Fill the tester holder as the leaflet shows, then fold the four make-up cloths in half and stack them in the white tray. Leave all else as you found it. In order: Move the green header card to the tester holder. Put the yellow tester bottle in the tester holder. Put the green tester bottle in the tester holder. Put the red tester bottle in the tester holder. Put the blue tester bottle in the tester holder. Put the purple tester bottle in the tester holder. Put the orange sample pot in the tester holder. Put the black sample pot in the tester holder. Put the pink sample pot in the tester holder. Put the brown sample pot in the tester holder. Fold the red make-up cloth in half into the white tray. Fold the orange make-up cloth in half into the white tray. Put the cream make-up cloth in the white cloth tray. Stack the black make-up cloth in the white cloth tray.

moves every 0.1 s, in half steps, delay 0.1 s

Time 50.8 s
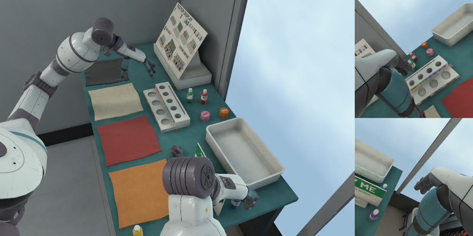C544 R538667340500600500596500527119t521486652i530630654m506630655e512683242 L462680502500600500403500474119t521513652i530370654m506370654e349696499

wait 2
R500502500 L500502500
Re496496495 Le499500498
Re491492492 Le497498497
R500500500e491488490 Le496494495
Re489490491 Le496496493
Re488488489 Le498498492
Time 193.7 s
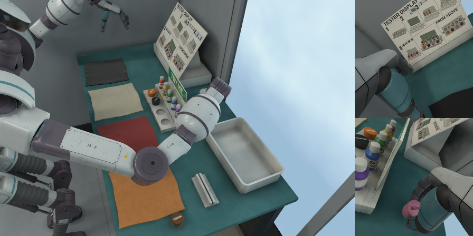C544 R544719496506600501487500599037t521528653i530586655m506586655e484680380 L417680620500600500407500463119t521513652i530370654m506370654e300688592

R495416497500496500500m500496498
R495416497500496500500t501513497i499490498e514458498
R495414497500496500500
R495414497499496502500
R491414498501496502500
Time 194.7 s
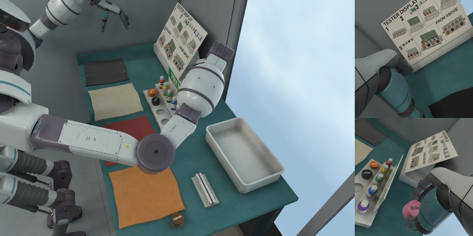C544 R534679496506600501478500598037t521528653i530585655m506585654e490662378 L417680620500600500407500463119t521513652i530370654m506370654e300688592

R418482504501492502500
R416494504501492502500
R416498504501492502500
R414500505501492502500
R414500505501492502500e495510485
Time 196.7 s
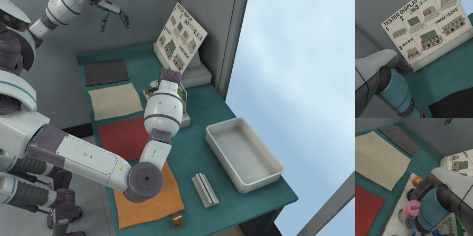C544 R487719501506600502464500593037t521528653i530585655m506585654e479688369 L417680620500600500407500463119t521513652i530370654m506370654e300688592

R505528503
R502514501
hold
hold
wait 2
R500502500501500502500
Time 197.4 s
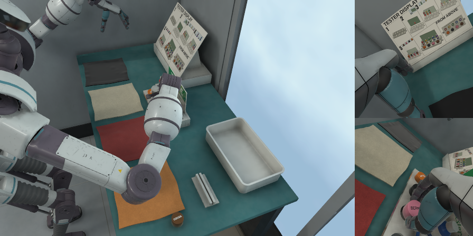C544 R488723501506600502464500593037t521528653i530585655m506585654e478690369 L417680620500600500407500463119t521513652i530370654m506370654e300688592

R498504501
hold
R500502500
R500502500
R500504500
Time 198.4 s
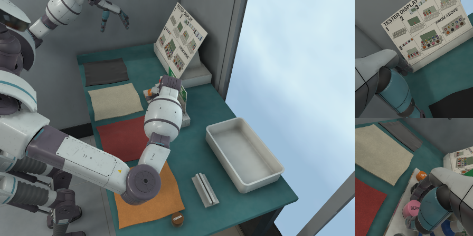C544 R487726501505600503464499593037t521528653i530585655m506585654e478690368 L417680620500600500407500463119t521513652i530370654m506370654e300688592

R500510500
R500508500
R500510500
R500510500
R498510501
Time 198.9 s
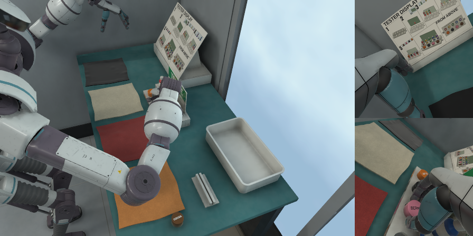C544 R488728502505600503464499593037t521528653i530585655m506585654e477692368 L417680620500600500407500463119t521513652i530370654m506370654e300688592

R498510501
R500500500
Ri500491498m500497500
hold
hold
hold
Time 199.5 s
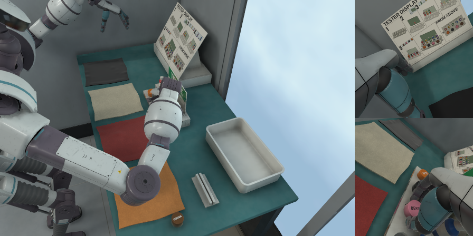C544 R488728502505600503464499593037t521528653i530585655m506585655e477692368 L417680620500600500407500463119t521513652i530370654m506370654e300688592

hold
Rt501507499i500495499m500498499
Rt500499500i500499500m500499500
Ri500501500m500501500
hold
Rt500499500i500501500m500502500
Ri500501500m500502500
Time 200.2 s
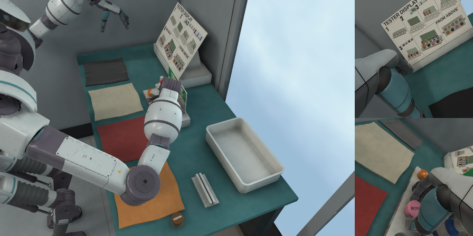C544 R488728502505600503464499593042t521525653i530588655m506588655e477692368 L417680620500600500407500463119t521513652i530370654m506370654e300688592

Rt500498500i500502500m500502500
Rt500499500i500502500
Ri500501500
Rt500501500
Rt500502500
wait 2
R500494500
R500490500
R500484500
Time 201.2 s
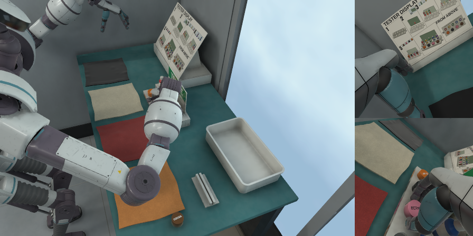C544 R488727502505600503464499593042t521526653i530589655m505589655e477691368 L417680620500600500407500463119t521513652i530370654m506370654e300688592

R500480500i500501500m500501500
R500476500m500502500
R500478500m500501500
R500482500
R500486500
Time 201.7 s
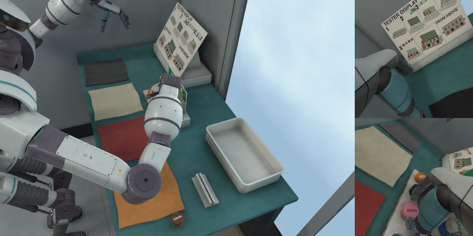C544 R488722501505600503464499593043t521526653i530590655m505590655e478689368 L417680620500600500407500463119t521513652i530370654m506370654e300688592

Rt501500501
hold
hold
hold
R496486495t500499500i500501500m500501500
R494472487t500496500i500504500m500504500
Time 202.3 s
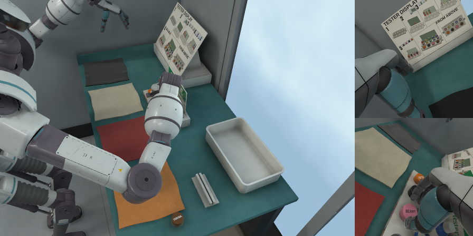C544 R487721501505600503464499593043t522526654i530590655m505590655e479689368 L417680620500600500407500463119t521513652i530370654m506370654e300688592

R496458472t500492500i500508500m500507500
R500458456t500490500i500510500m500510500
R510468435500504500500
R518484420499508502500e485480423
R523494410499510502500e481480414
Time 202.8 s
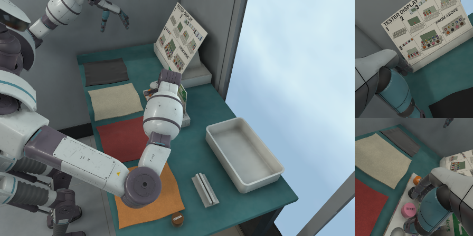C544 R488712490505600503465499594064t521516654i530600655m505600655e478684356 L417680620500600500407500463119t521513652i530370654m506370654e300688592

R525496409498510501500e477480415
R524498412498508501500e472482419
R524496412498506501500
R524496412500506500500
R521500410498506501500
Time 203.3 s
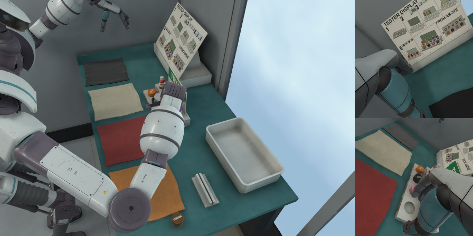C544 R494711467505600502472500596065t521516654i530601655m505601655e470679335 L417680620500600500407500463119t521513652i530370654m506370654e300688592

R519498409499506502500
R519498409498508501500
R517500409500516500500
R514500408500524500500e448458417
R513500409498524501500e446452418
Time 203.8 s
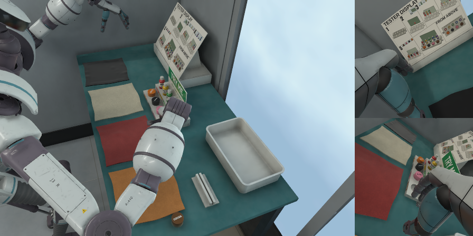C544 R499711444505600501482500598065t521516654i530601655m505601655e459672314 L417680620500600500407500463119t521513652i530370654m506370654e300688592

R513500409498522501500
R513500409500520500500
R512502407500518500500
R512500407500516500500
R513502409498516501500
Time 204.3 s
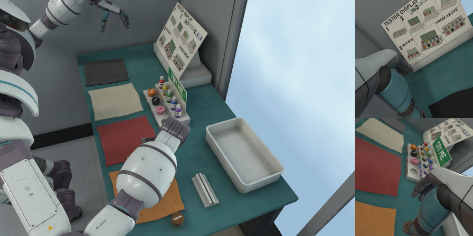C544 R502711420505600500501500600065t521516654i530601655m505601655e444658296 L417680620500600500407500463119t521513652i530370654m506370654e300688592

R513502409498518501500
R513500409500518500500
R513500409500518500500
R513500409500518500500
R513502409500518500500
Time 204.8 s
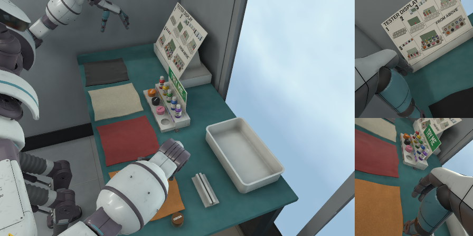C544 R505711397505600499516500599065t521516654i530601655m505601655e429642285 L417680620500600500407500463119t521513652i530370654m506370654e300688592

R512502407500516500500
R513502409498516501500
R511500411498518501500e453444483
R510500416500520500500e454450485
R510502420500522500500
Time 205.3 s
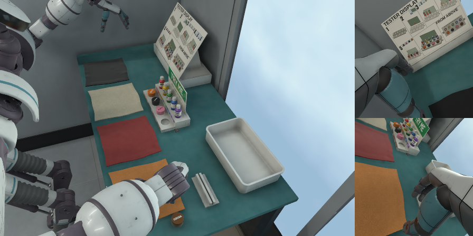C544 R508711374505600498532500595065t521516654i530601655m505601655e416626279 L417680620500600500407500463119t521513652i530370654m506370654e300688592

R509514431500516500500
R506532442
R507536467
R503534489
R500522500
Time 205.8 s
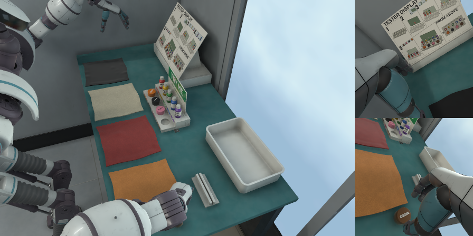C544 R511717360505600498540500592065t521516654i530601655m505601655e413622278 L417680620500600500407500463119t521513652i530370654m506370654e300688592

hold
hold
R500500500
R500502500t500502500i500498500m500498500
R500506500m500497500
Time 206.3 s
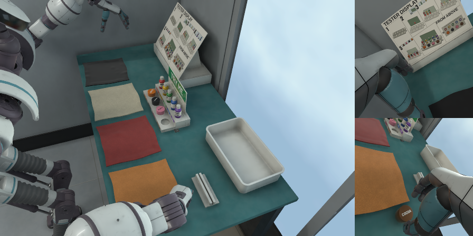C544 R510719360505600498540500592065t521516654i530601655m505601655e413622279 L417680620500600500407500463119t521513652i530370654m506370654e300688592

R498508501
R498514501
R496518501
R496522501
R498524501
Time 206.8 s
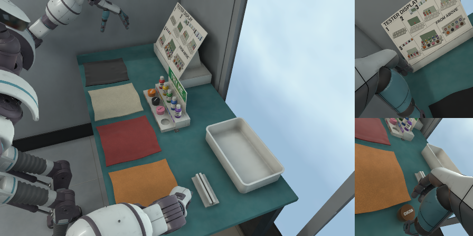C544 R510722360505600498540500592061t521517654i530599655m505598655e414623279 L417680620500600500407500463119t521513652i530370654m506370654e300688592

R498524501
R498524501
R498524501
R500522500
R500516500
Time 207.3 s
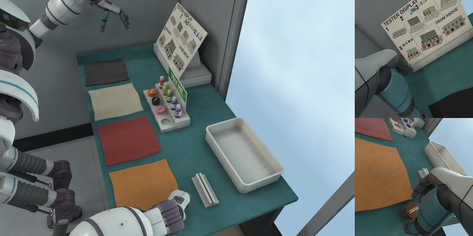C544 R509728360505600498540500592061t521517654i530599655m505598655e416626279 L417680620500600500407500463119t521513652i530370654m506370654e300688592

R500512500
hold
hold
hold
Rt500501500i500498500m500498500
Rt500505500i500494500m500494500
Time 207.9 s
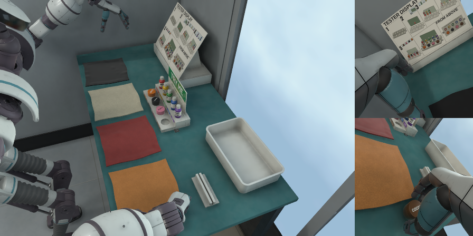C544 R509730360505600498540500592060t521517654i530599655m505598655e416626279 L417680620500600500407500463119t521513652i530370654m506370654e300688592

Rt500508500i500491500m500491500
Rt500511500i500490500m500489500
Rt500511500i500489500m500489500
Rt500511500i500489500m500489500
Rt500498499i500497499m500500499
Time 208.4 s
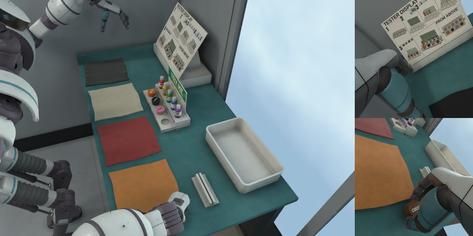C544 R510730360505600498540500592038t522527654i530586655m505586656e416626279 L417680620500600500407500463119t521513652i530370654m506370654e300688592

R500500500498500501500t500506498i500497498m501498498
Rt501512497i499495498m501497498
Rt501515497i499493499m500495499
R500500500t501511498i500494499m500496499
hold
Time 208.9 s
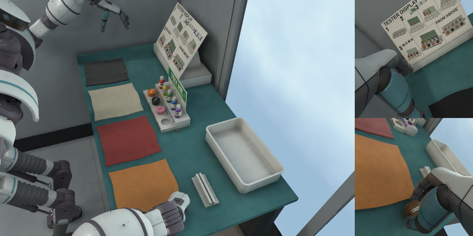C544 R509730360504600497540501592037t522528653i530585655m505586655e416626279 L417680620500600500407500463119t521513652i530370654m506370654e300688592

hold
hold
R500486500
R500470500
R500452500
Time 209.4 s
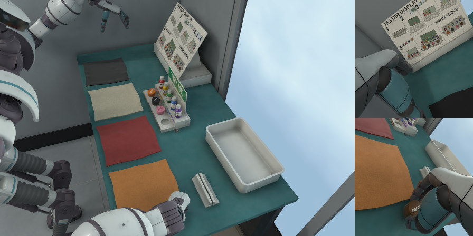C544 R510727360505600497540501592037t522528653i530585655m506586655e415625279 L417680620500600500407500463119t521513652i530370654m506370654e300688592

R499442504
R497436520
R496438537500498500500
R496458551500490500500
R495480562500482500500
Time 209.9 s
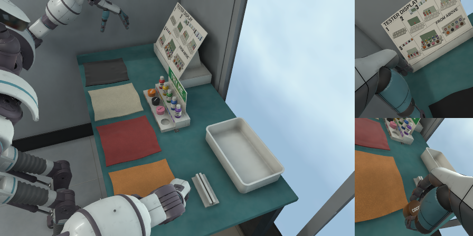C544 R509713368505600497536501593037t522528653i530585655m506586655e414622279 L417680620500600500407500463119t521513652i530370654m506370654e300688592

R494496571500480500500
R494500579501480502500
R493500581501480502500
R493500583502480499500
R492500584502482499500
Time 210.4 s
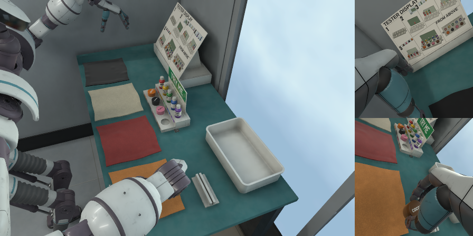C544 R507713386505600498520501598037t522528653i530585655m506586655e425636282 L417680620500600500407500463119t521513652i530370654m506370654e300688592

R492498584500482500500
R492498584500482500500
R492498584500482500500
R492500584500482500500
R492500584500480500500e555558544
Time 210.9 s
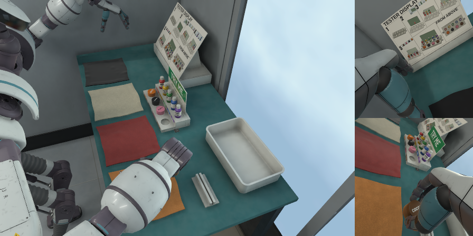C544 R505712407505600499504501600037t522528653i530585655m506586655e438653291 L417680620500600500407500463119t521513652i530370654m506370654e300688592

R493500583500480500500e556552548
R493500583500482500500
R492500584500482500500
R492498584502482499500
R491500582502480499500
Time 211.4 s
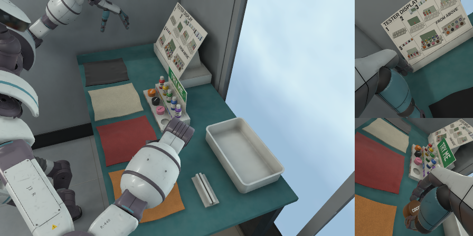C544 R502712429506600500487501599037t522528653i530585655m506586655e452667306 L417680620500600500407500463119t521513652i530370654m506370654e300688592

R493498581500480500500
R493500581500478500500
R492500579500478500500e549528575
R490500578500478500500t501511498m500495498
R490498578499482498500t501512498i499493498
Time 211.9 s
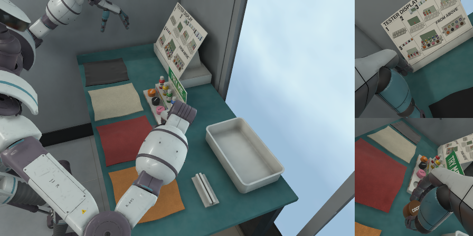C544 R500712449505600501468501595037t522528653i530585655m506586655e465676324 L417680620500600500407500463119t521513652i530370654m506370654e300688592

R488502579t501514497i499492498m500494498
R488502581t501512498m501495499
R485504582t501511498i500494499m501496499
R480504581e528514565
R480504581502498499500t501512498i500493499e526512565
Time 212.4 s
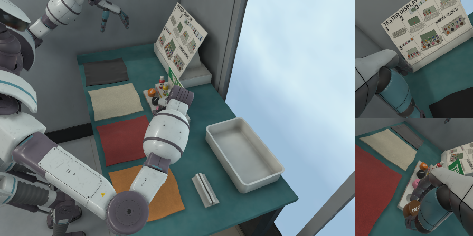C544 R497713470506600500464502593037t522528653i530585655m506586655e473682343 L417680620500600500407500463119t521513652i530370654m506370654e300688592

R483508576t501514497i499492498m500495498e523514562
R489526562t501512497i499493498
R495540541t501514497i499492498
R500544521
R502534508
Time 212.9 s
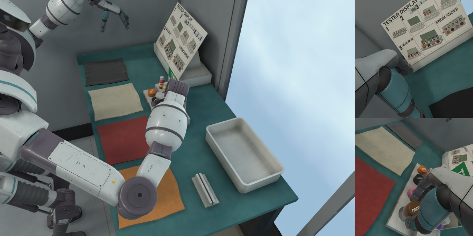C544 R494721484506600501463501593037t522528653i530585654m506586654e476686354 L417680620500600500407500463119t521513652i530370654m506370654e300688592

R502518501
Rt500510499i500494499m500496499
R500500500
hold
hold
